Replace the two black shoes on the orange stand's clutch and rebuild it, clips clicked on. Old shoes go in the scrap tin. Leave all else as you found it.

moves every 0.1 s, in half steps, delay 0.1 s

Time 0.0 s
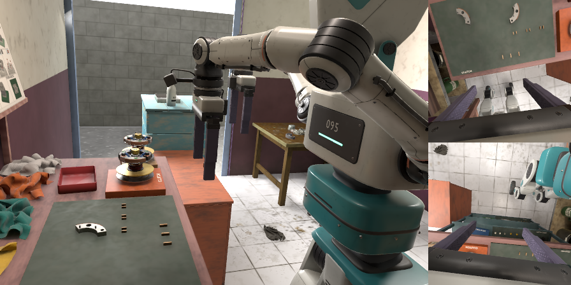C516 R524561511500600500521500402128e575506565 L497567431500600500478500598128e543497371

hold
B500500498
B500500492
B500500483
B500500474
R500500502 L500500502 B500500466
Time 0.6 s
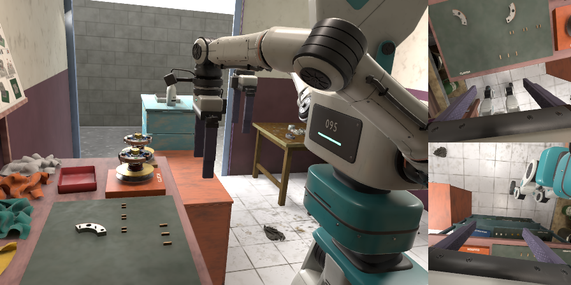C516 R526561514500600500518500402128e579506565 L497567435500600500482500598128e541497373

B500500458
L500500502 B500500451
R502500502 B500500445
B500500439
B499500433
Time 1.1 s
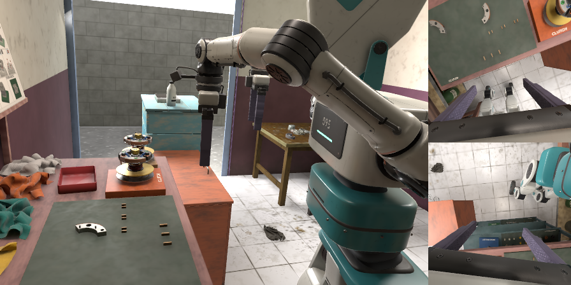C516 R542561528500600500500500400128e600506569 L498567455500600500500500600128e531497385

B499500428
B500500425
L500500502 B500500422
B500500420
B500500419
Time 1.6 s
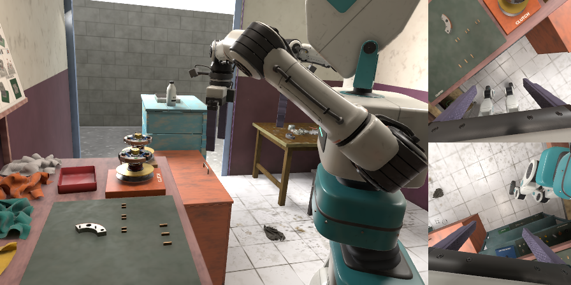C516 R569561543500600500472500404128e636506566 L507567485500600500528500596128e520497408

B500500419
B499500420
B499500421
B500500423
B500500427
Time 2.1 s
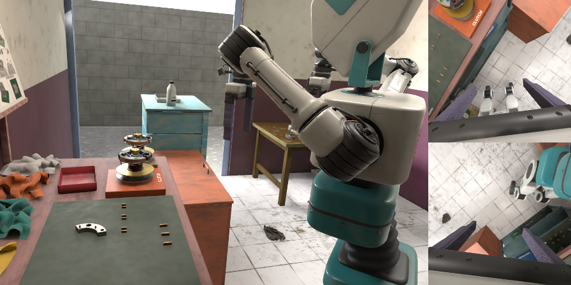C516 R603561549500600500444500417128e674506551 L526567513500600500556500583128e515497436

B500500431
B500500436
B500500442
B500500449
L498500498 B500500455
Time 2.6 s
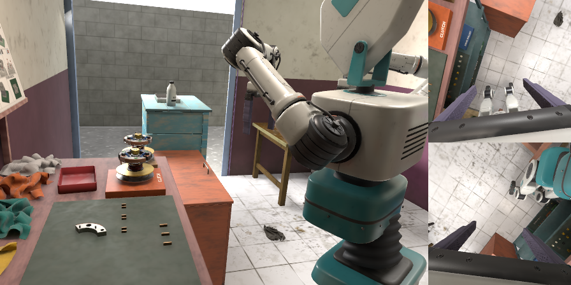C516 R630561547500600500425500433128e700506530 L547567531500600500574500567128e517497460

B500500462
R498500500 B500500470
B500500479
B500500488
R498500500 L498500498
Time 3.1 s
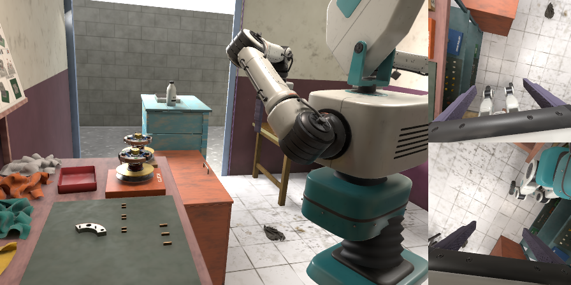C516 R642561543500600500418500443128e711506517 L558567537500600500582500558128e520497472

B505500499
B513500499
B523500499
B533500499
B541500498
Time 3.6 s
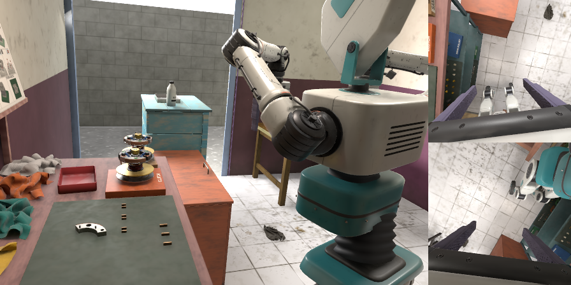C516 R639561549500600500418500443128e709506520 L554567543500600500582500557128e517497476

B548500498
B554500498
B559500497
B563500497
B566500497
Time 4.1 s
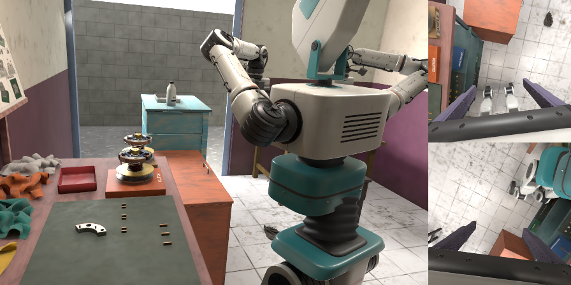C516 R623561572500600500417500444128e694506542 L539567567500600500583500556128e502497500

B568499497
B569499497
B568500497
B566500497
B563500497
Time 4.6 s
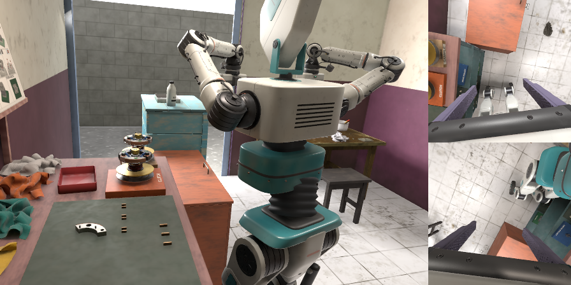C516 R604561603500600500417500445128e674506572 L519567599500600500583500555128e482497532

B558500497
B553500498
B547500498
B539500498
B531500498
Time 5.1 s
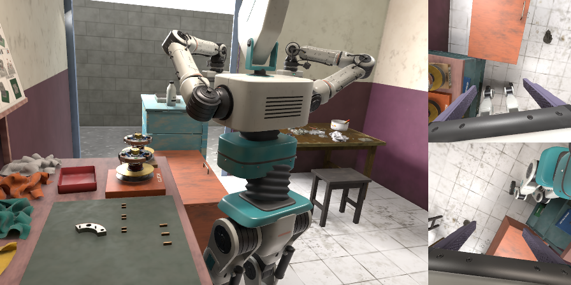C516 R588561628500600500416500446128e658506597 L503567625500600500584500555128e465497559

B523500499
B514500500
hold
B500500505
B499500512
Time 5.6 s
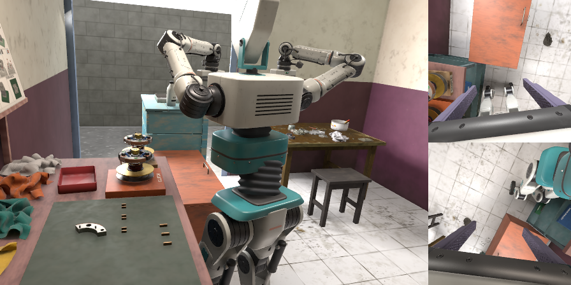C516 R584561635500600500416500446128e652506605 L499567632500600500584500555128e459497568

B500500521
B500500530
R498500500 L498500500 B500500538
B500500545
B501500552
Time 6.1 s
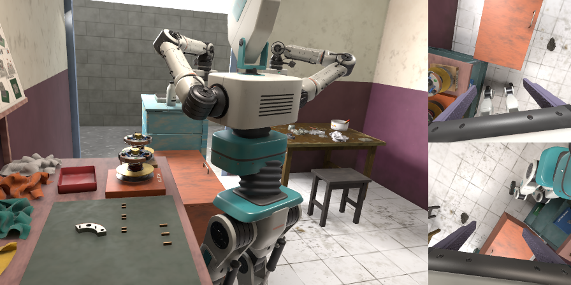C516 R573561638500600500422500437128e645506614 L489567626500600500577500563128e457497560

L498500500 B501500559
R498500500 B500500564
B500500569
L500500498 B500500573
B500500577
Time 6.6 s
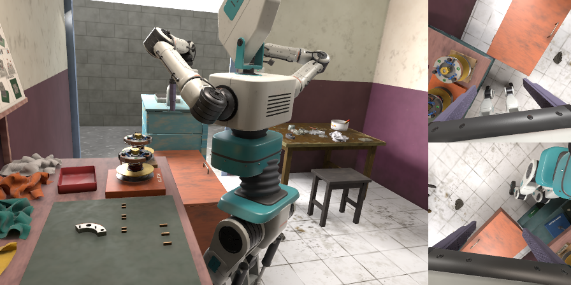C516 R546561642500600500440500420128e623505635 L467567610500600500560500580128e452497539

B500500579
B500500581
B500500581
B499500581
B499500580
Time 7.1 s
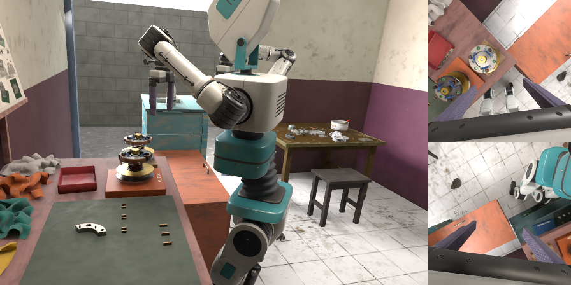C516 R513561637500600500467500406128e588505654 L447567582500600500533500594128e454497510

B500500578
B500500575
B500500571
R500500500 B500500566
B500500561
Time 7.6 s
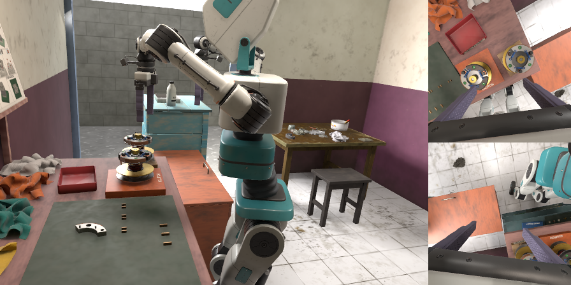C516 R484561623500600500495500400128e551505661 L437567552500600500505500600128e465497485

B500500555
B500500549
L500500502 B500500541
B500500533
R502500502 B500500525
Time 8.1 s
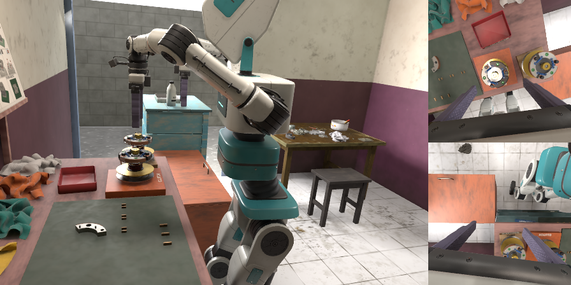C516 R468561610500600500514500401128e525505659 L435567532500600500486500599128e476497469

B500500517
L500500502 B500500509
R500500502
hold
hold
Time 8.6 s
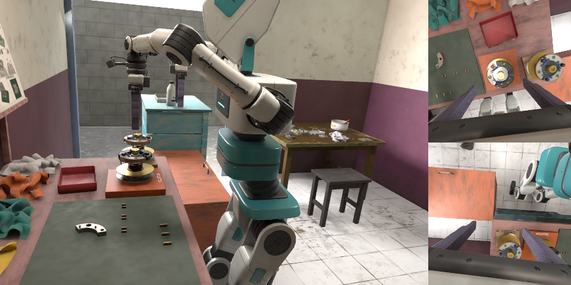C516 R465561607500600500518500402128e518506658 L435567527500600500482500598128e479497466

hold
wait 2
R500500500498500500500
R498502500496502501500
R496504501494504499500
R496506501492506500500
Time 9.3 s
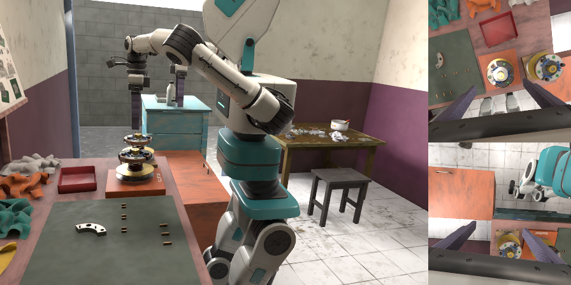C516 R465561607500600498517498401128e518507659 L435567527500600500482500598128e479497466

R496506499490506500500e506520509
R494508499488506501500
R493510497486506501500
R491512494484508499500
R488512490483508497500e497538513
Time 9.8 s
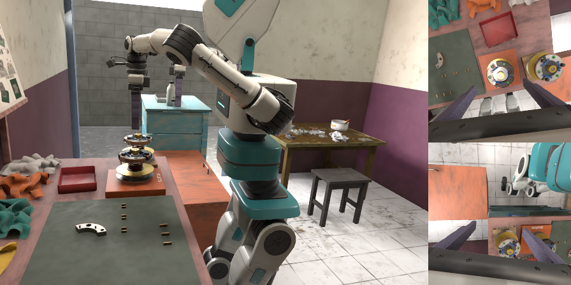C516 R463563606499599486511486402128e519514662 L435567527500600500482500598128e479497466

R487514486481506498500e490546512
R486514482481504498500e486548511
R483514479481502498500e479548508
R482516473481500498500e473550506
R481516467483498497500e468548505
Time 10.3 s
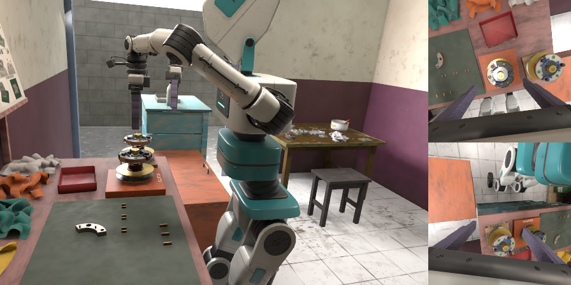C516 R459567602501595468507468405128e516526665 L435567527500600500482500598128e479497466

R480514461485496497500e462542502
R479512457487494495500e454536495
R480510455489494494500
R480510453491492496500e448524488
R479508451493490497500e446512485 Le500494498
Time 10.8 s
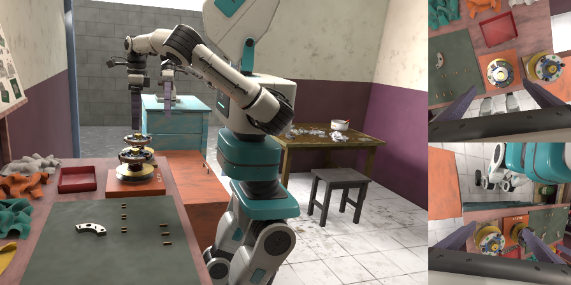C516 R454570590507590456509456411128e505537664 L435567527500600500482500598128e479497466

R482506453498490498500e445500483 Le502498500
R482504453502488500500e442492477 Le503502504
R483504457506488499500e443484473
R484504463510490500500e450476476
R483502469513492501500e453464473
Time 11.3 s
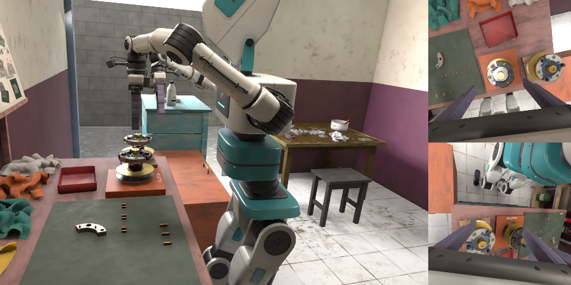C516 R449572578513590459518457412128e489537659 L435567527500600500482500598128e480497466

R482500475515494503500e460460474
R482500483515496503500e468456474
R482500492517498505500e474454475
R481498498520498506500e481452477
R482498502520500506500e484450475
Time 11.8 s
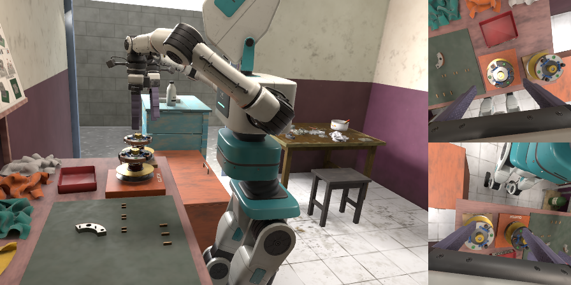C516 R444572573512596474523471407128e479526651 L435567527500600500482500598128e480497466

R479496507518502506500e491450477
R480494512518504508500e496454480
R481492516518504508500e500456482
R483490516516504507500e503460483
R483490516513504505500e505464485
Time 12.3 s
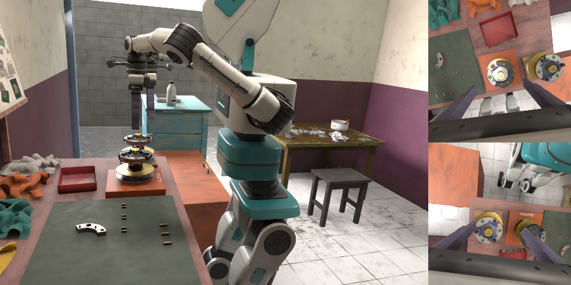C516 R438571576505599490522490403128e476513645 L435567527500600500482500598128e480497466

R485492515511504506500e506470489
R489492515509504506500e506476491
R492494512507504505500e505482493
R495496507505502503500e503488495
R497498505e504492497
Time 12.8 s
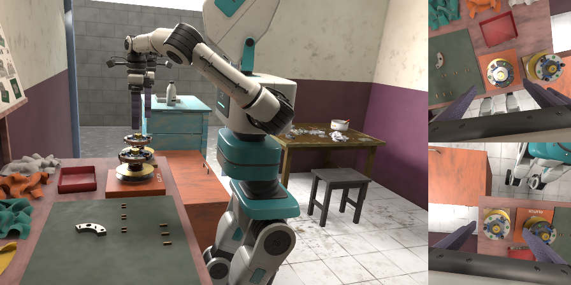C516 R435568580500600499518499402128e477505642 L435567527500600500482500598128e480497466

Re500498498
hold
hold
R502502491500508500460 L506496480500500500460
R504504481500518500460 L511492457500500500460
R506506468500526500460 L518486429500500500460
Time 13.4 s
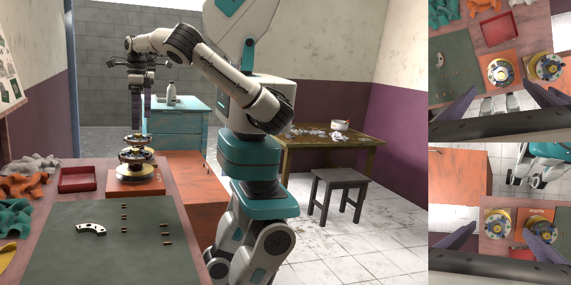C516 R435569580500600500516500401128e478504641 L436567526500600500482500598128e480496465

R506508462500532500500 L522484412
R506510460500534500460 L525482405500500498460
R506510460500536500460 L525482405500500498460
R508510460500536500460 L524482403500500500460e545494421
R508508460500534500460e489478468 L524482403500500500473e547496425
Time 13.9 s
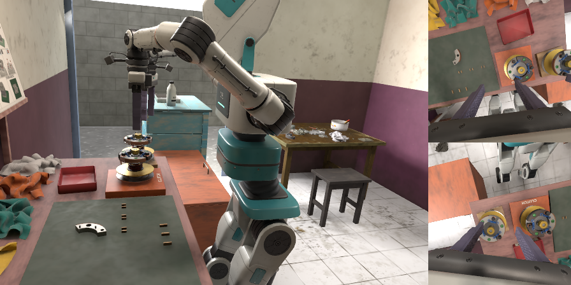C516 R437571570500600500486500401087e474500635 L442562503500600501482499598071e488494443

R505508458498534500460e491476467 L524482403e546502429
R505508458498536500470 L524482403498500498500e547508433
R508510460500536500500 L524482403e550512438
R506510462500536500500 L524482403e553514442
R506510460498536500500 L524482403e554516444
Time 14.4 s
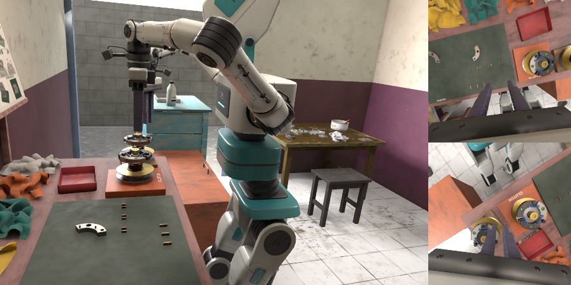C516 R439573558500600501454500411016e471495625 L448557476499600501482499598044e502495423

R508510460500536500500 L525482405e552520448
R508512461500536500500 L525482405e552522454
R506512462498534500500 L524482403e551524459
R505512464498534500500 L524482403e547524463
R505512464500536500500 L525482405e544524468
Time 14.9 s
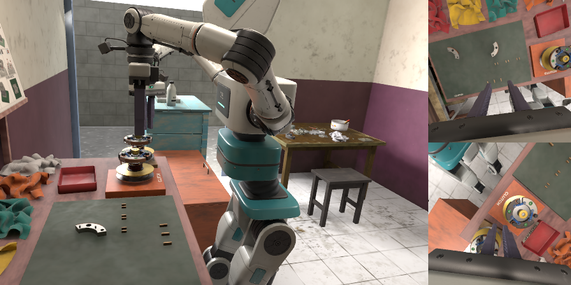C516 R441576547500600500427500432016e468490615 L455552449500600501482499598044e517501408

R505514464500536500500 L523482405e541524473
R505516466500536500500 L522484410e536522478
R506516470500536500500 L518488429
R506518470498536500500 L512492450
R504520472498534500500 L505494476
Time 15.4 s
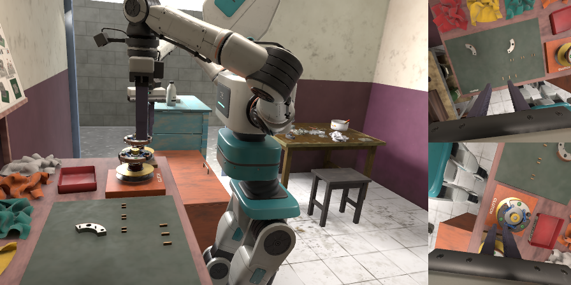C516 R442580538500600501408500460016e467487604 L462548425500600501482499598044e528508401

R503522477500534500500 L501498494
R504526481500534500500
R503528485500534500500
R502522489500526500500e490510490
R501516496498518500500e488514501
